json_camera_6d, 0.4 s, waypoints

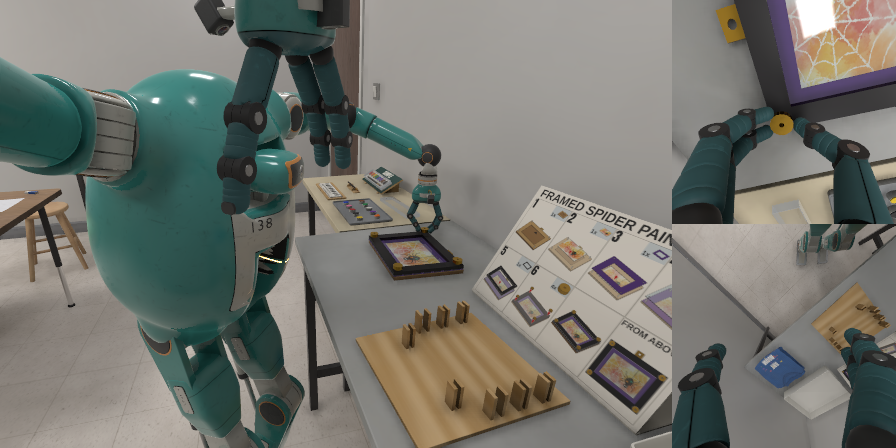R -34 -46 306, 0 93 37, 42 -34 84, 126, tips 0 -75 146, 12 74 147, -12 74 147. L 290 11 1218, 1 94 34, -100 -2 10, 21, tips 0 19 145, 12 -19 146, -12 -19 147. Base. Camera 1264, -1 -93 -37
{"right": {"position": [-0.034, -0.046, 0.306], "rotation": [-0.906, -0.154, 0.394, 0.423, -0.336, 0.841], "gripper": 0.126, "thumb": [0.000, -0.075, 0.146], "index": [0.012, 0.074, 0.147], "middle": [-0.012, 0.074, 0.147]}, "left": {"position": [0.290, 0.011, 1.218], "rotation": [-0.099, 0.341, -0.935, -0.995, -0.020, 0.098], "gripper": 0.021, "thumb": [0.000, 0.019, 0.145], "index": [0.012, -0.019, 0.146], "middle": [-0.012, -0.019, 0.147]}, "base": [0.000, 0.000, 0.000]}

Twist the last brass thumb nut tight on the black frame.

{"right": {"position": [-0.034, -0.046, 0.306], "rotation": [-0.906, -0.154, 0.394, 0.423, -0.336, 0.841], "gripper": 0.126, "thumb": [0.000, -0.075, 0.146], "index": [0.012, 0.074, 0.147], "middle": [-0.012, 0.074, 0.147]}, "left": {"position": [0.290, 0.008, 1.215], "rotation": [0.572, 0.272, -0.774, -0.820, 0.203, -0.535], "gripper": 0.027, "thumb": [0.000, 0.023, 0.145], "index": [0.012, -0.023, 0.146], "middle": [-0.012, -0.022, 0.147]}, "base": [0.000, 0.000, 0.000]}
